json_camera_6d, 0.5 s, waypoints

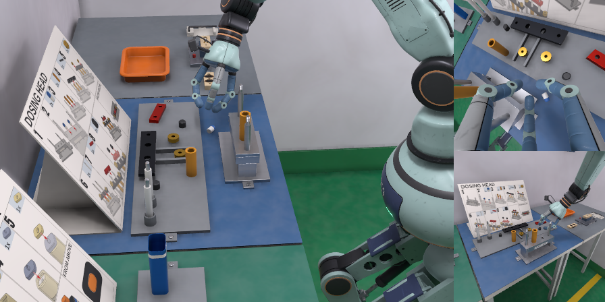R -43 -111 1446, -30 95 1, -9 -4 100, 27, tips 0 -21 147, 18 11 147, -18 11 147. Camera 811, 1 -83 -56
{"arm": {"position": [-0.043, -0.111, 1.446], "rotation": [-0.950, -0.296, -0.099, -0.093, -0.037, 0.995], "gripper": 0.027, "thumb": [0.000, -0.021, 0.147], "index": [0.018, 0.011, 0.147], "middle": [-0.018, 0.011, 0.147]}}

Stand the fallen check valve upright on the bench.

{"arm": {"position": [-0.037, -0.092, 1.492], "rotation": [-0.886, -0.276, 0.372, 0.296, 0.281, 0.913], "gripper": 0.027, "thumb": [0.000, -0.021, 0.147], "index": [0.018, 0.011, 0.147], "middle": [-0.018, 0.011, 0.147]}}
